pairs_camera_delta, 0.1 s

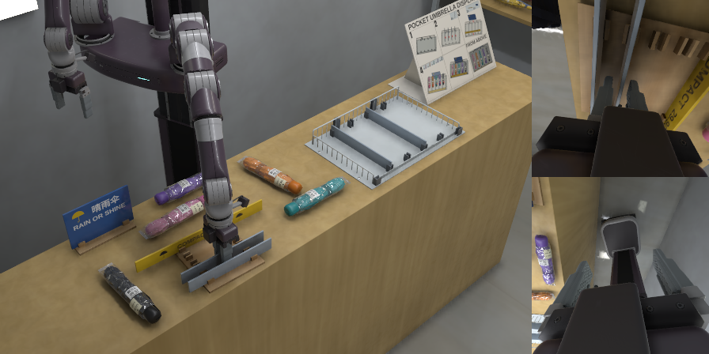R -562 -202 1939, 1 77 64, -88 -30 37, 94. L -115 207 1781, 2 77 64, -60 -50 62, 24. Base. Camera 2277, -1 -77 -63

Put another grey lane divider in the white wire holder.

R: position x=+0 y=+0 z=+0 | L: position x=-1 y=+1 z=+0 rotation rx=+0.1 ry=+0.0 rz=+0.0 grip=-24 | base forward=+0 left=+0 turn_left=+0.0
